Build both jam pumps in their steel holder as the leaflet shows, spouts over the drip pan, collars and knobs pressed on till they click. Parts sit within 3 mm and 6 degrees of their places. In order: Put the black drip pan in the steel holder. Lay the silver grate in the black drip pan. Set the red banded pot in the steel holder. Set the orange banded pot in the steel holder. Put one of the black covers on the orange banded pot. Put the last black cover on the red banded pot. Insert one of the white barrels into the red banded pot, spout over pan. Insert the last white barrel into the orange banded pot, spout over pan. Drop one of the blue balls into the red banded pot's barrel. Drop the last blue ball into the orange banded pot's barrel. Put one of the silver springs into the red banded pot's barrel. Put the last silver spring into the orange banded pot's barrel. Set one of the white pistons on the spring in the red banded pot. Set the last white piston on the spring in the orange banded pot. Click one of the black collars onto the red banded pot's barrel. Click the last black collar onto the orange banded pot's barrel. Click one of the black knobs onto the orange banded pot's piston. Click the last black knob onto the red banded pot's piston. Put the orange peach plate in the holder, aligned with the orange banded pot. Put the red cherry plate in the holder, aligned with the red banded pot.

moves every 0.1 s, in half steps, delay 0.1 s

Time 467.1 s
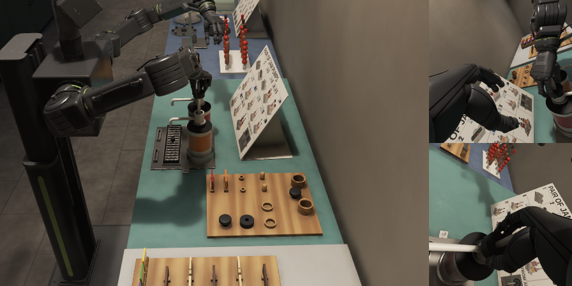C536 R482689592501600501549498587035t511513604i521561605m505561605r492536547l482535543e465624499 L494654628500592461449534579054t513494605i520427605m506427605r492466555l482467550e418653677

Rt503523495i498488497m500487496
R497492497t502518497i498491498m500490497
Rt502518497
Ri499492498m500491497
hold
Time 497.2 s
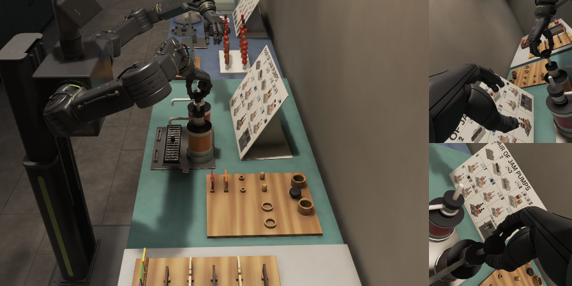C536 R483673560500600498585501552030t512515604i520558605m505558605r491536547l482535543e456617473 L494654628500592461449534579054t513494605i520427605m506427605r492466555l482467550e418653678

R498500499500502497500t502527493i498487497m500487495r500500501l500500501
Rt504539485i498481494m499480491
R498502499t504540483i498480493m499479490
R498504499t505541482i497478492m499478490r500501499
R497510497l500500499
R497514497e502502504
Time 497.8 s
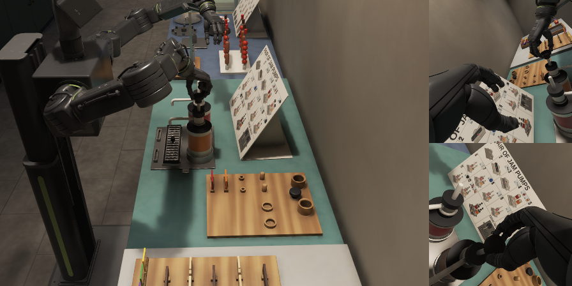C536 R483674560501600498586500551028t512517604i520557605m504557605r491536548l482535543e456617473 L494654628500592461449534579054t513494605i520427605m506427605r492466555l482467550e418653678

R497518497e503502503
R500524497
R500524497
hold
hold
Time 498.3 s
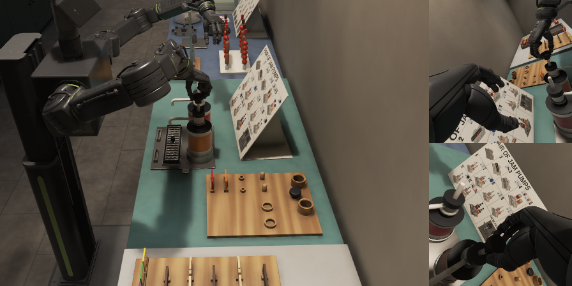C536 R483674560502600498586499551028t512516604i519557605m503557605r491537547l481535543e456617474 L493654628500592461449534579054t513494605i520427605m506427605r492466555l482467550e418652678

R501506496
R501492496
R501476496
R498462496
R495452496
R494454498
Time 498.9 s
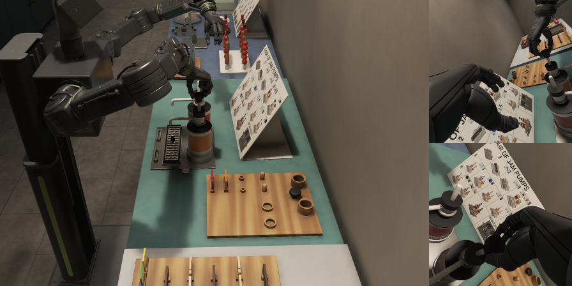C536 R483670560501600498586500551028t513516604i519557605m503556605r491537547l481535543e455615473 L494654628500592461449534579054t513494605i520427605m506427605r492466555l482467550e418653678

R496470499
R498484499
hold
hold
hold
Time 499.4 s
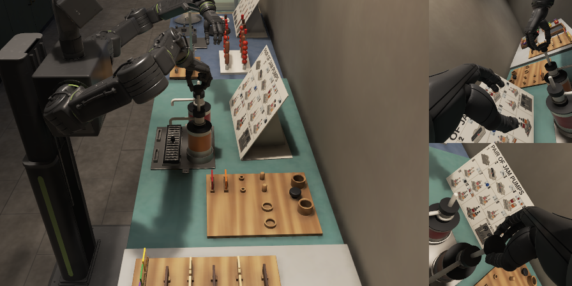C536 R483666560501600498586500551028t513516604i519557605m503556605r491537547l481535543e454614473 L494654628500592461449534579054t513494605i520427605m506427605r492466555l482467550e418653678

R497520497
R497538497e509510505
R496548499500500503500
R497542497
R497526497
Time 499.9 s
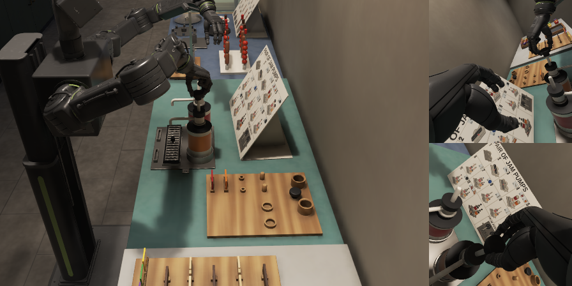C536 R483672560500600498586501551028t513516605i519557605m503556605r491537547l481535543e456616473 L494654628500592461449534579054t513494605i520427605m506427605r492466555l482467550e418652678

R495512496
hold
R497500497t503541482i498479492
hold
Rt501533489i499484495m501484493
Rt500512498i500494499m501494498
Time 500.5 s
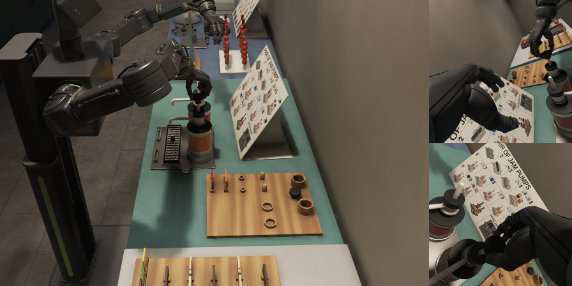C536 R483674560500600498586501551028t513516605i519557605m503556605r491537547l481535543e456616473 L494654628500592461449534579054t513494605i520427605m506427605r492466555l482467550e418652678

R497502497t500499500i500501500m500501500
Ri499502500m500501500
Rt501499500i499502500m500502500
Rt501499500i499502500m500502500
Rt500496500i500505500m500505500r500499501l500500501
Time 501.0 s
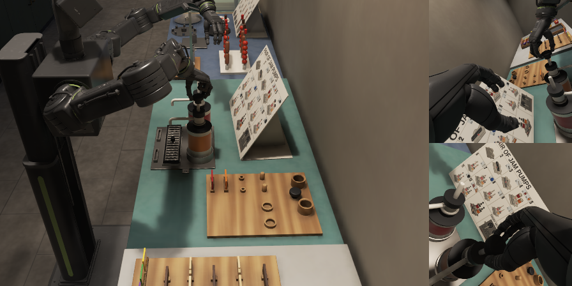C536 R483674560500600498586501551034t513513605i519560606m503560606r491537547l481535543e456617473 L494654628500592461449534579054t513494605i520427605m506427605r492466555l482467550e418652678

Rt500493499i501511499m501511499r500500503
Rt500492500i501512500m502512500r500499504l500499503
Rt500495500i501508500r500497504l501498505
Rr500498504
Rt499500500r500499504l500500503
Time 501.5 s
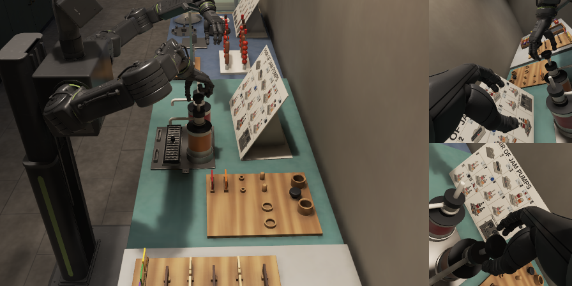C536 R483674560500600498586501551054t513505605i520573606m505572606r492534552l482533547e456617473 L494654628500592461449534579054t513494605i520427605m506427605r492466555l482467550e418652678

Rl500500501
Rl500500501
Rr500500501l501500501
Rm501500500
R500496497
R502480491l500500501
R510468479500502500500
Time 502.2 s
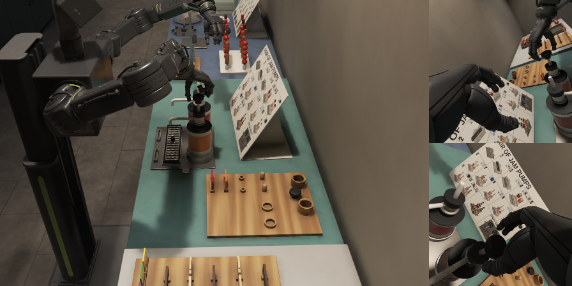C536 R483673559500600498586501551055t512505604i520573605m506573606r492534555l482533550e456616473 L494654628500592461449534579054t513494605i520427605m506427605r492466555l482467550e418652678

R527482450501508498500
R547510420501512498500
R561534397500514500500e480538428
R566546388500516500500e477542428
R569548391500516500500e478542437
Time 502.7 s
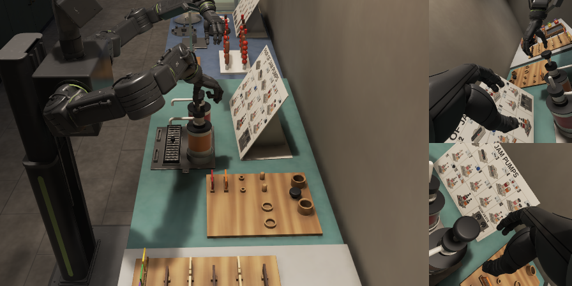C536 R493675543500600498590501544055t512505604i520573605m506573606r492534555l482533550e452621461 L494654628500592461449534579054t513494605i520427605m506427605r492466555l482467550e418653678

R574550398500516500500e483544446
R583554408500516500500
R591560420500518497500
R600564432500518497500
R605566442500516497500
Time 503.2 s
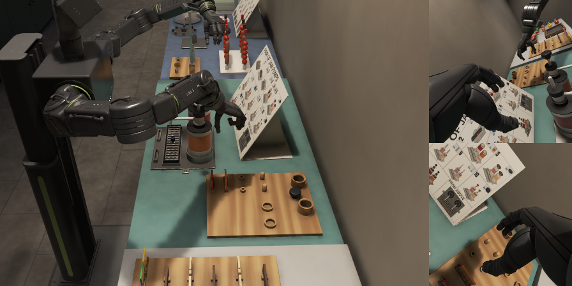C536 R512688524500600499594501533055t512505605i520573605m506573606r492534555l482533550e451631453 L494654628500592461449534579054t513494605i520427605m506427605r492466555l482467550e418653678

R607566449501516498500e532538524
R607566452501516498500
R608566453500516497500
R608568453500516497500
R608568453500516497500
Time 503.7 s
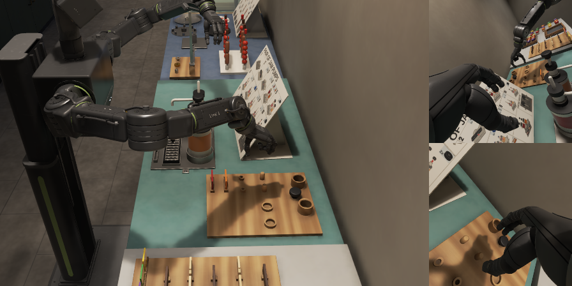C536 R533701515499600499597501523055t512505605i520573605m506573606r492534555l482533550e456638457 L494654628500592461449534579054t513494605i520427605m506427605r492466555l482467550e418653678

R608568453503518497500
R608566453501516496500
R603564456501516496500
R577560468500512497500
R548556480500508497500
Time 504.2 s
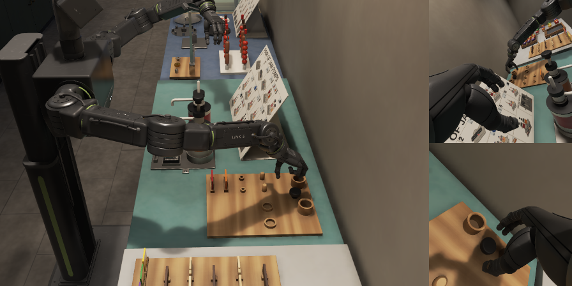C536 R557717504498600500599502510055t512505605i520573605m506573606r492534555l482533550e466655474 L494654628500592461449534579054t513494605i520427605m506427605r492466555l482467550e418653678

R522538493
R507518498
hold
hold
hold
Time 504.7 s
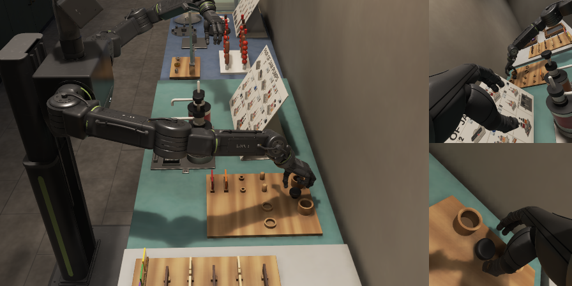C536 R561722502500600500600500509055t512505605i520573605m506573606r492534555l482533550e468660479 L494654628500592461449534579054t513494605i520427605m506427605r492466555l482467550e418653678

hold
hold
R494498500
hold
R494498500
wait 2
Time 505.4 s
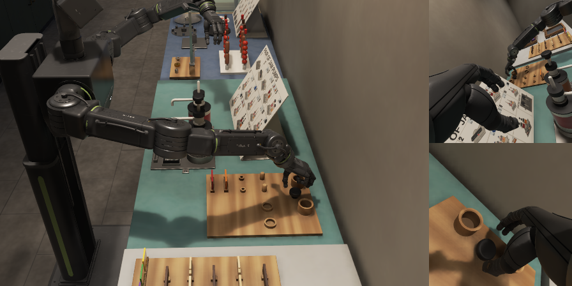C536 R560722503500600500600500509055t512505605i520573605m506573606r492534555l482533550e467660478 L494654628500592461449534579054t513494605i520427605m506427605r492466555l482467550e418653678

hold
R498512499500502500500t500505500i500495500m500495500
R500526497
R498538499t500505500m500495500e505524525
R497538497t500504500i500495500m500494500e503522521
R497528497t500504500i500495500m500494500
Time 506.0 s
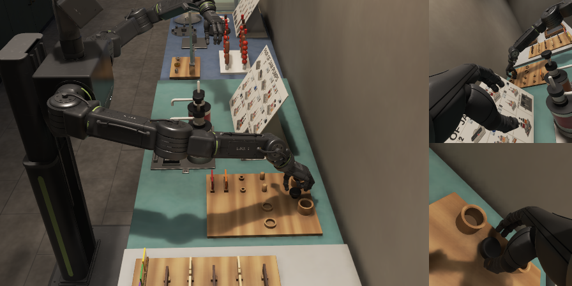C536 R561728503499600500600501508043t512511605i520567605m506566606r492534555l482533550e468663481 L494654628500592461449534579054t513494605i520427605m506427605r492466555l482467550e418653678

Rt500504500i500495500m500494500
Rt500504500i500495500m500494500
Rt500504500i500494500m500494500
Rt500499500i500494500m500499500
Ri500494500m500500499
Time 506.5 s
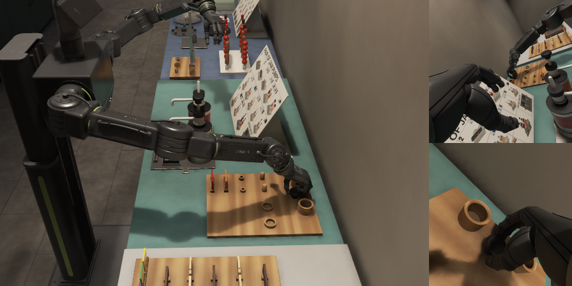C536 R561730503500600500600500508033t513514605i520560606m506560606r492534555l482533550e468664482 L494654628500592461449534579054t513494605i520427605m506427605r492466555l482467550e418653678

Rt500505499i500498499m500496498
Rt501513498i499497499m500493498r500500498l500500498
Rt501514498l501500498
R496494499i499496499r500500497l501500498
R496480499i499495499m499494498l501500498
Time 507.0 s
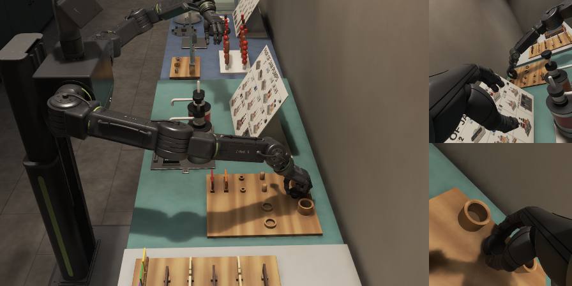C536 R561730503500600500600500508031t513515604i520559605m506558605r492534554l482533549e468664482 L494654628500592461449534579054t513494605i520427605m506427605r492466555l482467550e418653678

R496464499m499493498r500500498
R495452496t501512498r500500498l500500498
R494452498t501513498r500500498l500500498
R496464499i500494499r500500498
Rr500500498l500500498
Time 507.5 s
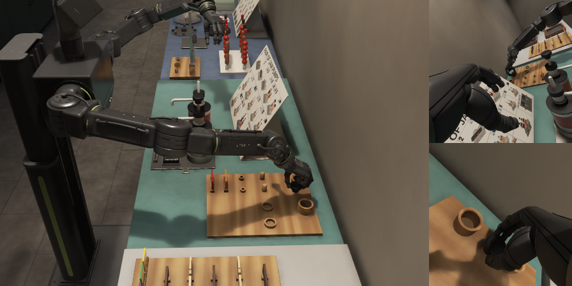C536 R561721503500600500600500508031t513515605i520559605m505558605r492533550l482533545e468659479 L494654628500592461449534579054t513494605i520427605m506427605r492466555l482467550e418653678

Rt500514498m500493498r500501498
Rt500514497l500501498
Rr500501499
R494496500t500514497m500492497r500501499
R488482508500496500500i499493498l500501499
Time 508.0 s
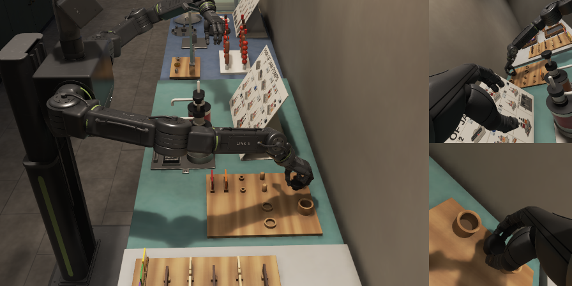C536 R561721503500600500600500508030t513515604i520559606m505558606r492534548l482534543e468659479 L494654628500592461449534579054t513494605i520427605m506427605r492466555l482467550e418653678

R478468520500494500500
R457456542500486500500
R438450563500480500500t501516497r499501499e486444464
R423446579500474500500
R417446585502472501500
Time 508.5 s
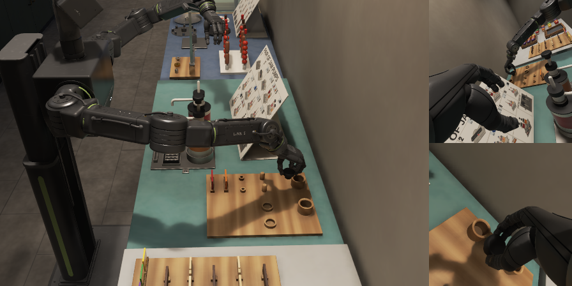C536 R554713511500600499599500517030t512515604i520558605m505558605r491536547l482535542e466652473 L494654628500592461449534579054t513494605i520427605m506427605r492466555l482467550e418653678

R416446586502472501500m500492497
R418446588502470501500
R416446589502470501500
R416444589502470501500e496462505
R416444589502470501500
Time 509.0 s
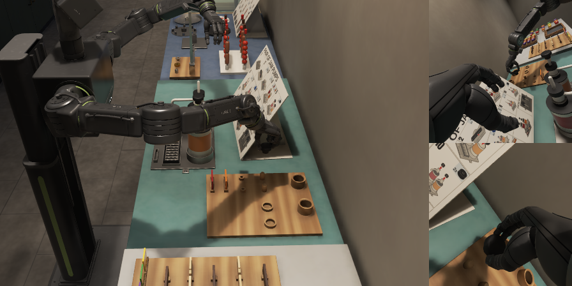C536 R535701532501600500592499539030t512515604i520558605m505558605r491536547l482535542e463640468 L494654628500592461449534579054t513494605i520427605m506427605r492466555l482467550e418653678

R418444588499470502500
R416446589499472502500
R418446590500472500500
R418446590502472501500e503466531
R418446588502470501500e503466534
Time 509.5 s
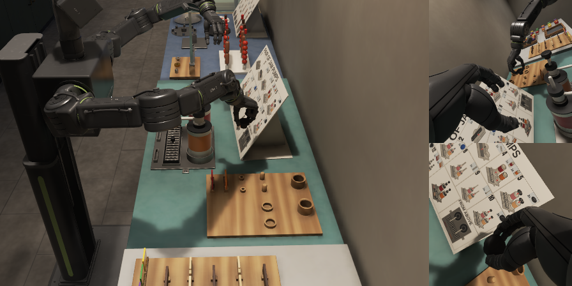C536 R518689552501600499582499558030t512515604i520558605m505558605r491536547l482535542e463633472 L494654628500592461449534579054t513494605i520427605m506427605r492466555l482467550e418653678

R418446588502470501500e503466539
R418446588502470501500
R418444588500472500500
R418446588499472502500
R418446588500472500500
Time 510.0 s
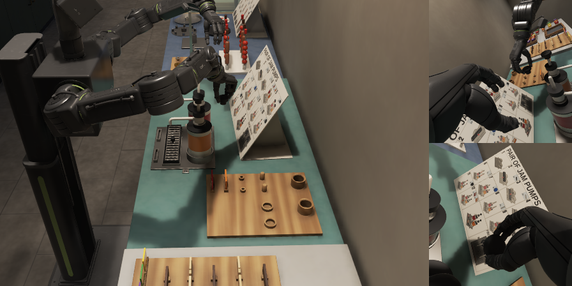C536 R501678571501600499568500574030t512515604i520558605m505558605r491536547l482535542e463625482 L494654628500592461449534579054t513494605i520427605m506427605r492466555l482467550e418653678

R418446588502470501500
R420446584502472501500e498474561
R424452580502474501500e497476563
R440472562500480500500
R458494540500484500500
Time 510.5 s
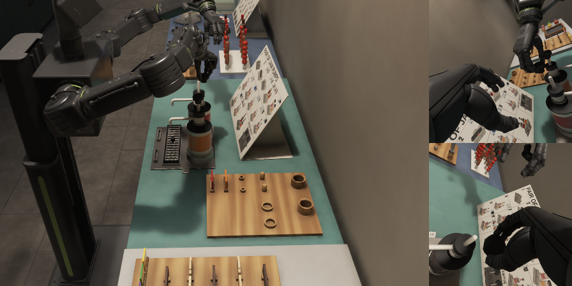C536 R486668588501600499553500585030t512515604i520558605m505558605r491536547l482535542e463621492 L494654628500592461449534579054t513494605i520427605m506427605r492466555l482467550e418653678

R479504519
hold
hold
hold
hold
hold
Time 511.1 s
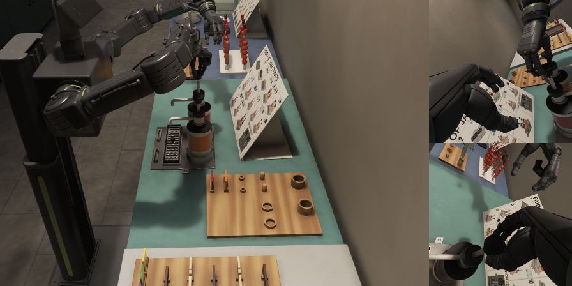C536 R482668592501600499548500588030t512515604i520558605m505558605r491536547l482535542e463620496 L494654628500592461449534579054t513494605i520427605m506427605r492466555l482467550e418653678

hold
hold
R498500496
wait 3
R498506499498500499500
R497514500497500497500
R497518500497500497500
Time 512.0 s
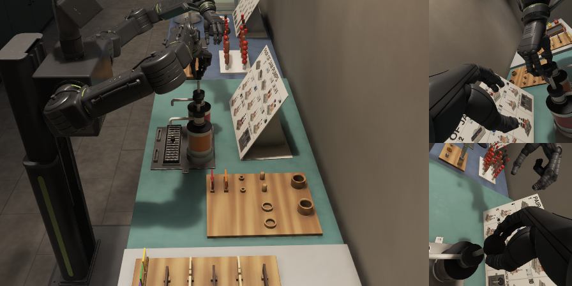C536 R482669592501600499548501588030t512515604i520558605m505558605r491536547l482535542e463621497 L494654628500592461449534579054t513494605i520427605m506427605r492466555l482467550e418653678

R496516499
R497514497
R497512497
hold
hold
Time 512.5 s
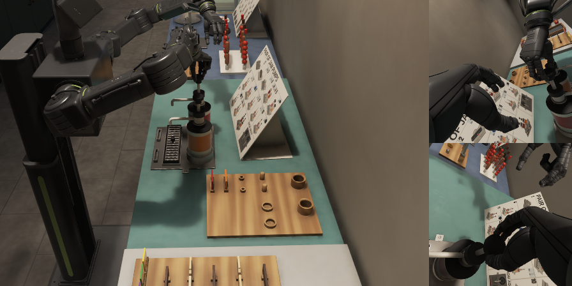C536 R482673592502600498548501588030t512515604i520558605m505558605r491536547l482535542e464622497 L494654628500592461449534579054t513494605i520427605m506427605r492466555l482467550e418653678

hold
hold
R497502497t502526493i498489497m499487495r500500501l500500501
R497504497t504538485i497482494m499481491
R498506499t504540483i498481493m499480490
R498506499t504540483i498479493m499478490r500500499
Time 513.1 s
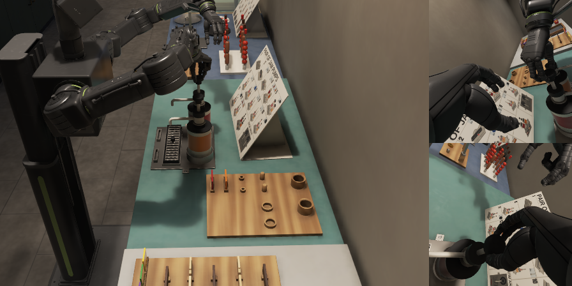C536 R482674592502600498548501588028t513517604i520558605m505558605r491536548l481535543e464622497 L494654628500592461449534579054t513494605i520427605m506427605r492466555l482467550e418653678

R498510499
R497514497
R497520497i497478492r500501500
R498526499
R500526497497500500500
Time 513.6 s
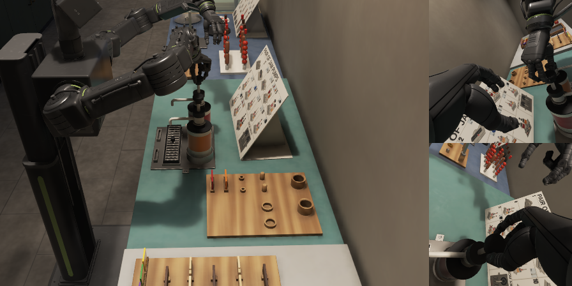C536 R482675592502600498548500587026t513517604i521558605m499554604r491536547l481535543e464623498 L494654628500592461449534579054t513494605i520427605m506427605r492466555l482467550e418653678

Rt504540482i497479492m506484493
hold
hold
hold
hold
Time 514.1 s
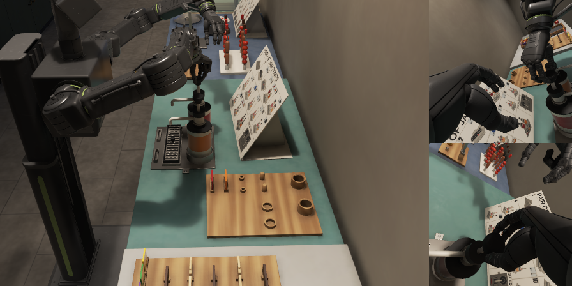C536 R482675592503600498549501587027t514516604i523557605m505555604r491536547l481535543e464623498 L494654628500592461449534579054t513494605i520427605m506427605r492466555l482467550e418653678

R496508499
R496492499e496492502
R497476500e494486500
R496462499e493482499
R494452498t504537485i495482494r500500499l500500499e493482499
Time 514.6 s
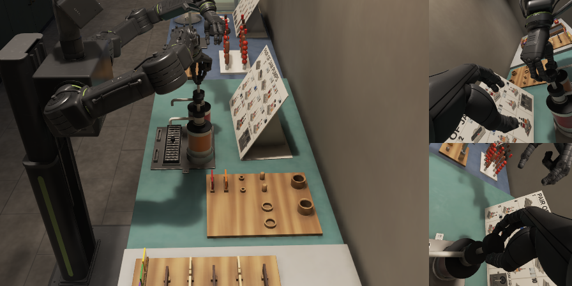C536 R483673592502600497549502587027t513516604i523557605m506556605r491536547l481535543e464622498 L494655628500592461449534579054t513494605i520427605m506427605r492466555l482467550e418653678

R495454496t503530490i495486496m499486494e493486499
R497468497t504530490e496492502
Re499498502
hold
R497498497
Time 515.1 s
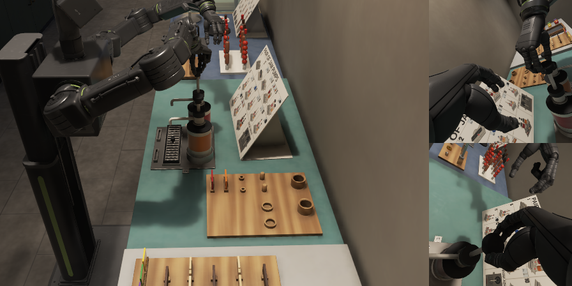C536 R482666592502600497548502588028t514516604i521558605m506556605r491536546l481535542e462619498 L494654628500592461449534579054t513494605i520427605m506427605r492466555l482467550e418653678

hold
hold
Rt501530490
R500510497502500501500
R501528496
R502542494503500503500
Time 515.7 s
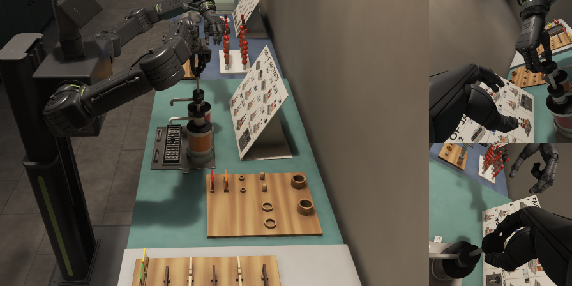C536 R482666592502600497548501588028t514516604i521558605m506556605r491536546l481535542e462619497 L494654628500592461449534579054t513494605i520427605m506427605r492466555l482467550e418653678

R502544494
R502532494t500530490m499486494
R500518497
hold
hold
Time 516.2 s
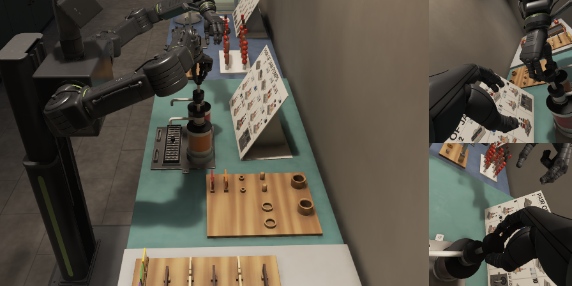C536 R483674592501600499548501588028t513516604i521558605m505556605r491536546l481535542e464623497 L494654628500592461449534579054t513494605i520427605m506427605r492466555l482467550e418653678

hold
Rt500523494i499488497m500489496
Rt500508499i500496499m500496499
Rt500499500i500501500m500501500
Ri499502500
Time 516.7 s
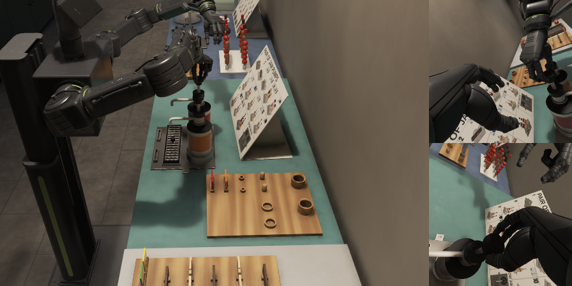C536 R483674592501600499548501588030t513515604i522558605m504556605r491536546l481535542e464623497 L494654628500592461449534579054t513494605i520427605m506427605r492466555l482467550e418653678

Rt500499500i499502500m500502500
Rt500499500i499502500m500502500
R497500497t500496499i500505500m500506500r500499501l500500501
Rt500493500i500510500m501512500r500497503l500499503
Rt500495500i500508500m501510500r500499504l501497504
